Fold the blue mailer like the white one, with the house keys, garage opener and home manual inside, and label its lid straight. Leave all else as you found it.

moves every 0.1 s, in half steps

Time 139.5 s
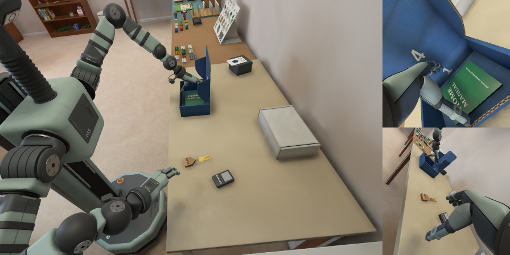C546 R468633321518594529549466580081t513489603i518589604m503589605r490590602e395607247 L489648467500600500400500496081t513525595i518396595m504396596r489396593e415547468

L491468499
L497494501
hold
hold
hold
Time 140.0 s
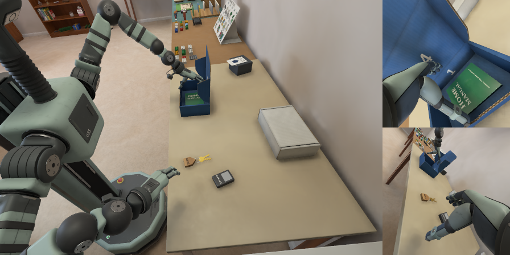C546 R468633321518594529549466580081t513489603i518589604m503589605r490590602e395607247 L488644467500600500400500496081t513525595i518396595m504396596r489396593e413545467

hold
hold
L498500499
hold
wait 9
L473496466500514500500t500499500i500502501m500502501r500500501e485494505
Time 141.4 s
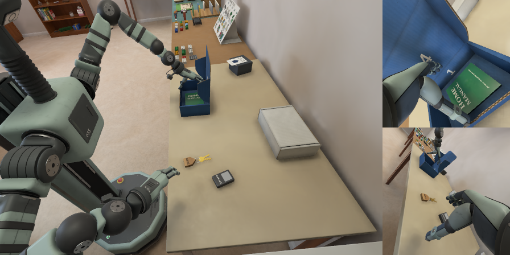C546 R468633321518594529549466580081t513489603i518589604m503589605r490590602e395607247 L488644466500600500400500497081t513525595i518396595m504396596r489396593e413545467

L449494429500530500500t500496503i500506504m500506504r500504503
L440490417501536498500t500492505i500509506m500509506r500508505
L440492417500536500500t500491506i500510507m500511507r500510507
L447494416500536500500t500492504i500511506m500511505r500511507
L455496414500536500500t500494503i500511504m500511503r500511505
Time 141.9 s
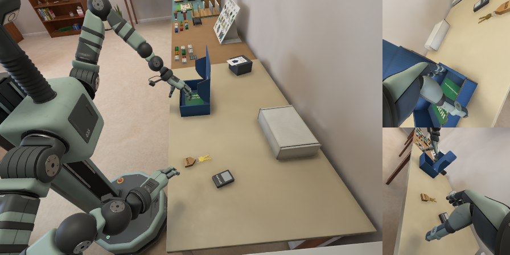C546 R468633321518594529549466580081t513489603i518589604m503589605r490590602e395607247 L473642442501600500405500531081t513515601i518409604m504409604r489407601e406540466

L469500410500534500500t500495502i500512502m500511501r500512502
L484504408499534502500t500495502i500509501m500506500r500511500
L500508405499536502500t500495502i500506500m500506500r500505500
L512508403500536500500t500493502m500504500r500504500
L517510403500534500500t500492501
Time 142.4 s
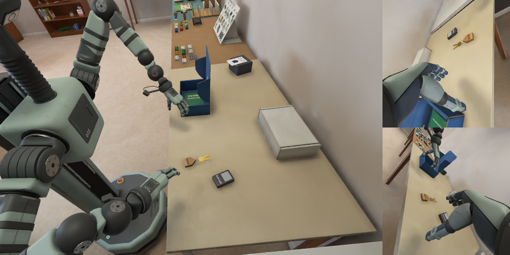C546 R468633321518594529549466580081t513489603i518589604m503589605r490590602e395606247 L472644416500600501420500560073t513507604i518421605m504420605r490419602e415539457

L516510401500534500500t500493501
L515510402500536500500i500501501
L515510402498536499500t500497500i500500501
L517510403498534499500
L517508403500534500500
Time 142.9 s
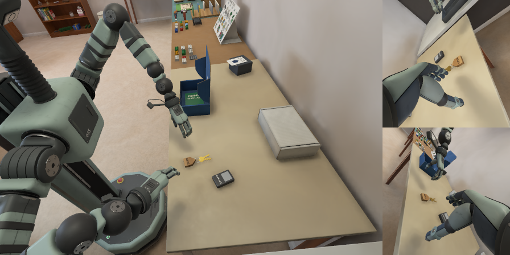C546 R468633321518594529549466580081t513489603i518589604m503589605r490590602e395607247 L477647389500600501445500583066t513500604i518421606m504421605r490421602e428544441

L517508403500534500500
L517510403498534499500
L516510405498534499500
L513508413500532500500
L508504447500520500500
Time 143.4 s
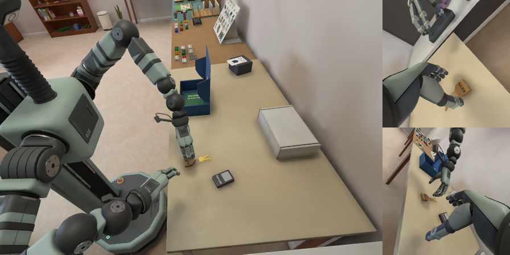C546 R468633320518594530549466580081t513489603i518589604m503589605r490590602e395607247 L482649363500600501473499596066t513500604i518421606m504421605r490421602e438553424

L501500482
L499498502498500499500
hold
hold
hold
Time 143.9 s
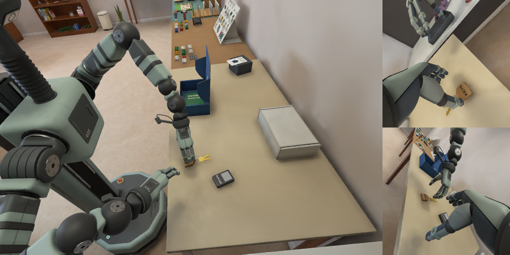C546 R468633321518594529549466580081t513489603i518589604m503589605r490590602e395606247 L482650362500600500474500597066t513500604i518421606m504421605r490421602e439554423

hold
hold
hold
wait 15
L496532502500498500500
L496562502
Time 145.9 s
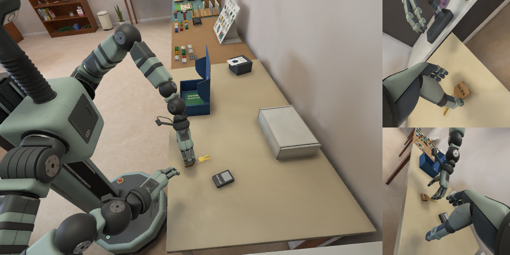C546 R468633321518594530549465580081t513489603i518589604m503589605r490590602e395607247 L482655363500600501473499596066t513500604i518421606m504421605r490421602e440556423

L499564502
L499548502
L497540501
L497532501498498499500
L497520501
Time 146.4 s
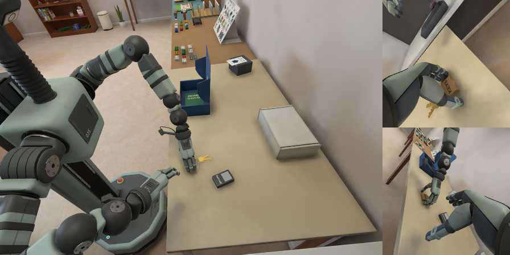C546 R468633321518594530549466580081t513489603i518589604m503589605r490590602e395607247 L482666362500600500472500596066t513500604i518422606m504421605r490421602e445565421

L499506502500500500500
Li500500499
Lt499500500
Lm499500501
hold
Lt499498500i500502500m499501501r500501500
L498504503t500494500i500506500m500504500r500504500
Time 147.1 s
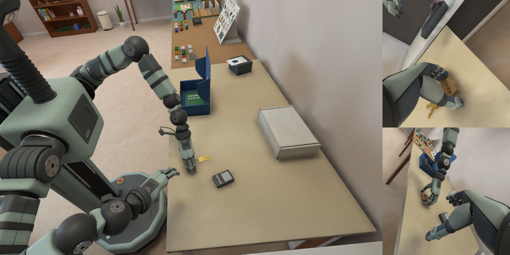C546 R468633321518594530549466580081t513489603i518589604m503589605r490590602e395606247 L482666362500600500473501596066t513500604i518422605m503422605r490421602e445565421

L498502503t500491500i500509500m500508500r500508500
Lt500488500i500510500m500511500r500510500
Lt500487500i500511500m500512500r500511500
Lt500487500i500511500m500512500r500511500
Lt500488500i500511500m500511500r500511500
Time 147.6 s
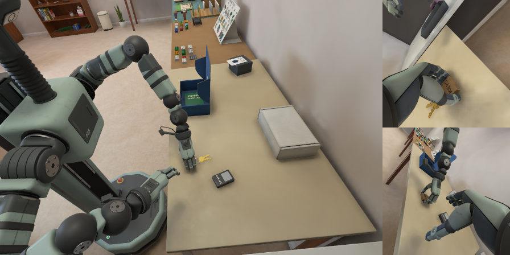C546 R468633321518594529549466580081t513489603i518589604m503589605r490590602e395606247 L482666362500600500472500596041t513489604i518436605m504435605r490435602e445565421

Lt500489500i500505500m500504500r500505500
Lt500495500i500502500m500500499r500504500
Lt501485497i499507498m500502499
Lt502476494i499512497m500506498r500503499
Lt502474493i499513496r500504499
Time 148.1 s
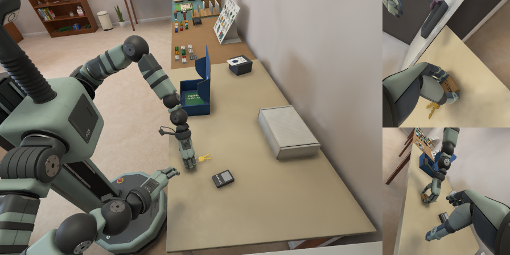C546 R468633321518594530549466580081t513489603i518589604m503589605r490590602e395606247 L482666362500600500472500596035t513486604i517439605m503438605r489440602e445565420

Lt502473493i500515496m500509498
Li500516496
hold
Lt501474493
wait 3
L496476502e494488510
L496446507
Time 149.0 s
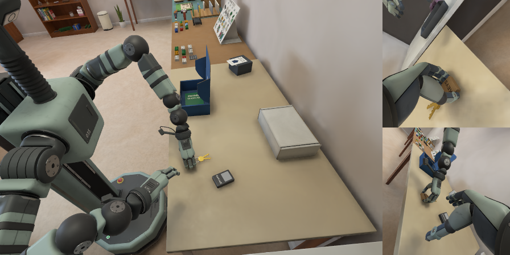C546 R468633320518594530549466580081t513489603i518589604m503589605r490590602e395607247 L482665362500600501472499596035t513486605i518439605m503439605r489441602e444564421

L493424524500492500500
L487424546500484500500
L481444572498476499500
L478468594500468500500
L478480603500464500500
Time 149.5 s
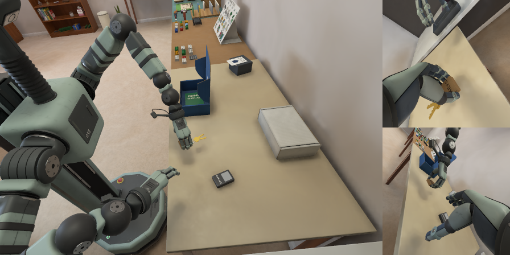C546 R468633321518594530549465580081t513489603i518589604m503589605r490590602e395607247 L479649377500600500456500590035t513486605i518439605m503439605r489441602e434549433

L478480603500464500500
L478480603500464500500
L478482603500464500500
L477482604500464500500
L478482605502464501500t500473493r501503499
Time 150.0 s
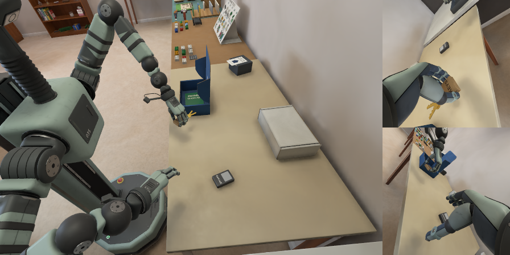C546 R468633321518594530549465580081t513489603i518589604m503589605r490590602e395607247 L473644405500600500427500569035t513486605i518439605m503439605r489441602e420541451

L484484604502464501500
L486488603500464500500
L492492606500464500500
L496496606500464500500
L502498605501462498500
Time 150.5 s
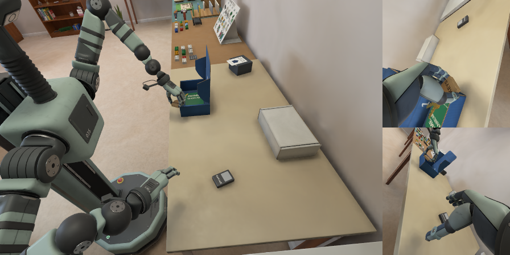C546 R468633321518594530549466580081t513489603i518589604m503589605r490590602e395607247 L470641434500600499408500540035t512486605i518439605m503439605r489441602e406539464

L509500600501462498500
L532502581500464500500
L554504562500464500500e533514498
L578508541502464501500e558518483
L587508525500466500500e571520469
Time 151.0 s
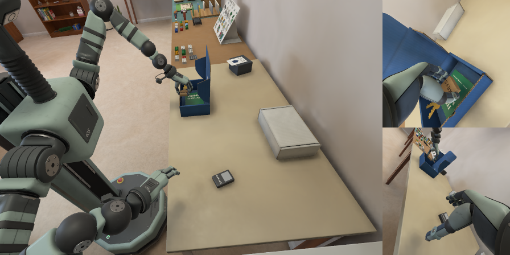C546 R468633321518594529549466580081t513489603i518589604m503589605r490590602e395606247 L481643454500600500400500506035t512486605i518440605m503439605r489441602e410542466

L556504511500478500500e546514476
L517500503e517506491
Le504502498
hold
hold
